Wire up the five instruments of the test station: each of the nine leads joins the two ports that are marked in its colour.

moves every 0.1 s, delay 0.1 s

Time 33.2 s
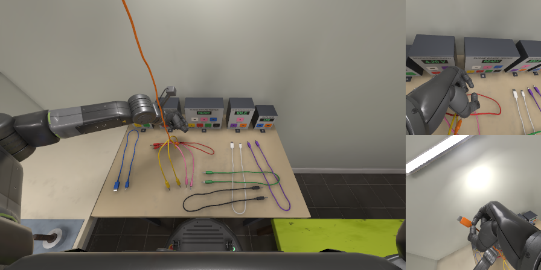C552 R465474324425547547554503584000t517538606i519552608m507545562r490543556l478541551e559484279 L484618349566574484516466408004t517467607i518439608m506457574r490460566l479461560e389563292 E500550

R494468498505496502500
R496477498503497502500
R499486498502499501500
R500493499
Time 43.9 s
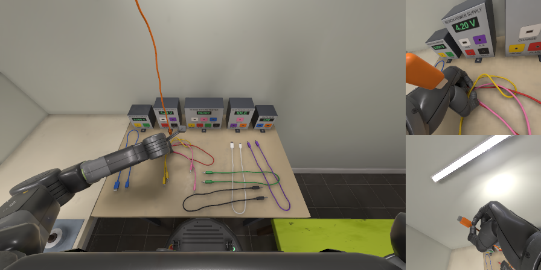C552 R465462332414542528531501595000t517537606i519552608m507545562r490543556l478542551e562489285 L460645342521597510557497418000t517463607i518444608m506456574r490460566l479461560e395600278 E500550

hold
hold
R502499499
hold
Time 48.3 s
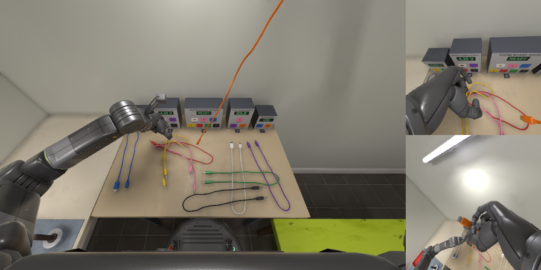C552 R533480323417554488486500599000t517538607i521552608m507545562r490543556l478542551e613521282 L465617344549587500537479409026t516482607i516425608m506456574r490460566l479461560e386589278 E500550

hold
R498499498 L498500498
L497500498
R498499499
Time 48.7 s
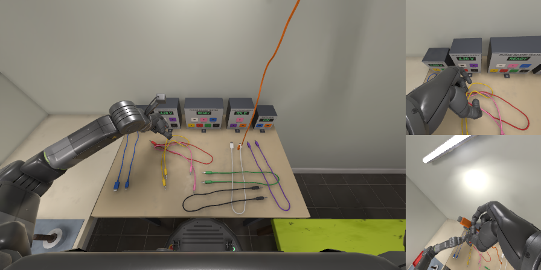C552 R532480323417554488486500599000t517538607i521552609m507545562r490543556l478542551e613520282 L465617344549587500537479409026t516482607i516425608m506456574r490460566l479461560e386589277 E500550

hold
hold
hold
hold
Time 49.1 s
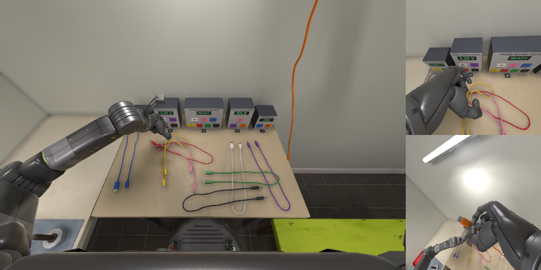C552 R532480323417554488486500599000t517538607i521552609m507545562r490543556l478542551e613520282 L465617344549587500537479409026t516482607i516425608m506456574r490460566l479461560e386589277 E500550

hold
hold
hold
hold
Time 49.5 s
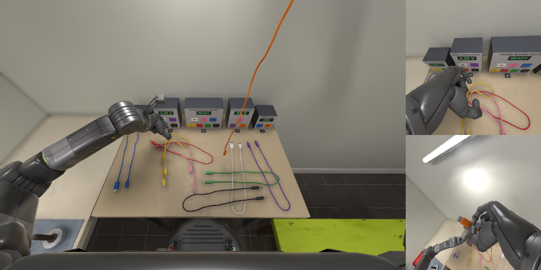C552 R532480323417554488486500599000t517538607i521552609m507545562r490543556l478542551e613520282 L465617344549587500537479409026t516482607i516425608m506456574r490460566l479461560e386589277 E500550

hold
hold
hold
hold
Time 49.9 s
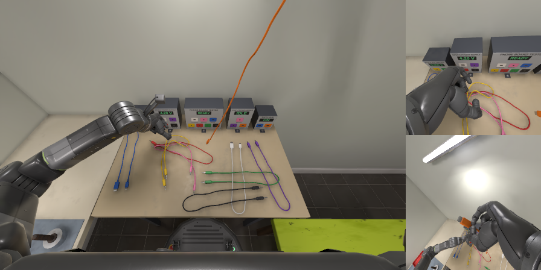C552 R532480323417554488486500599000t517538607i521552609m507545562r490543556l478542551e613520282 L465617344549587500537479409026t516482607i516425608m506456574r490460566l479461560e386589277 E500550

hold
hold
hold
hold
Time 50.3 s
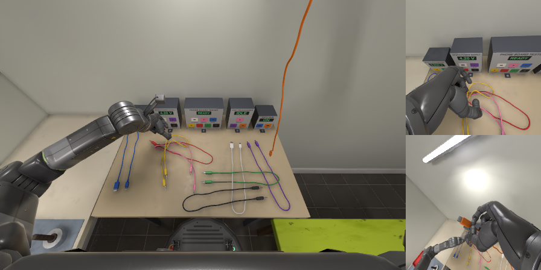C552 R532480323417554488486500599000t517538607i521552609m507545562r490543556l478542551e613520282 L465617344549587500537479409026t516482607i516425608m506456574r490460566l479461560e386589277 E500550

hold
hold
hold
hold
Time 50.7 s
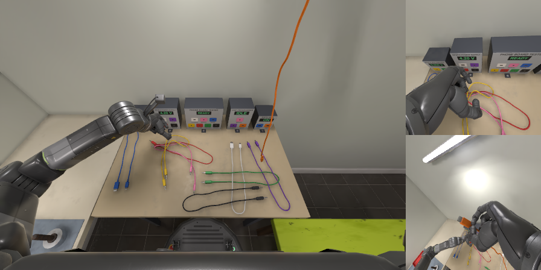C552 R532480323417554488486500599000t517538607i521552609m507545562r490543556l478542551e613520282 L465617344549587500537479409026t516482607i516425608m506456574r490460566l479461560e386589277 E500550

hold
hold
hold
hold
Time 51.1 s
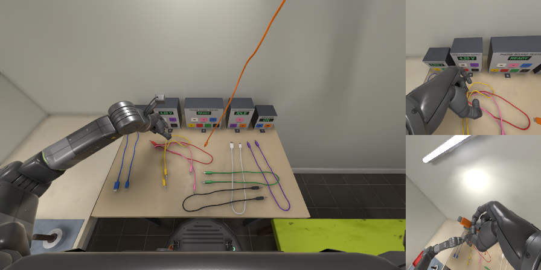C552 R532480323417554488486500599000t517538607i521552609m507545562r490543556l478542551e613520282 L465617344549587500537479409026t516482607i516425608m506456574r490460566l479461560e386589277 E500550

hold
hold
hold
hold
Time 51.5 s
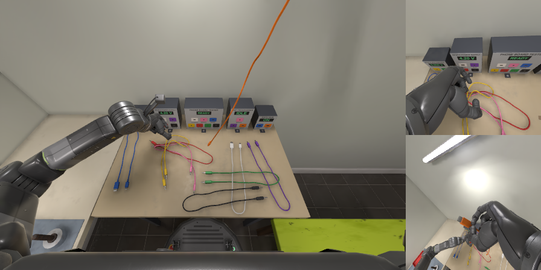C552 R532480323417554488486500599000t517538607i521552609m507545562r490543556l478542551e613520282 L465617344549587500537479409026t516482607i516425608m506456574r490460566l479461560e386589277 E500550

hold
hold
hold
hold
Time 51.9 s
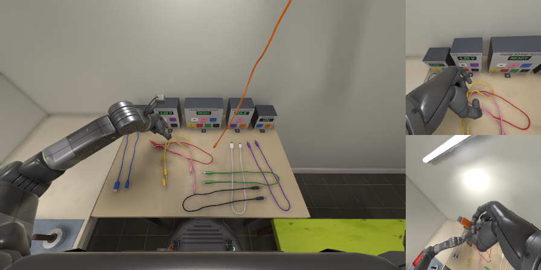C552 R532480323417554488486500599000t517538607i521552609m507545562r490543556l478542551e613520282 L465617344549587500537479409026t516482607i516425608m506456574r490460566l479461560e386589277 E500550

hold
hold
hold
hold
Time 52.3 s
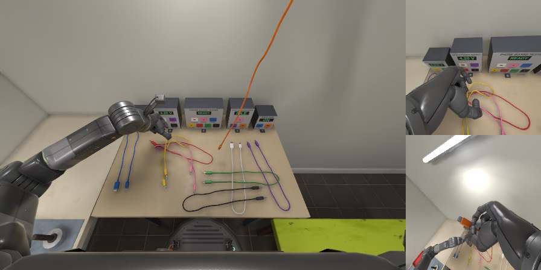C552 R532480323417554488486500599000t517538607i521552609m507545562r490543556l478542551e613520282 L465617344549587500537479409026t516482607i516425608m506456574r490460566l479461560e386589277 E500550

hold
hold
hold
hold
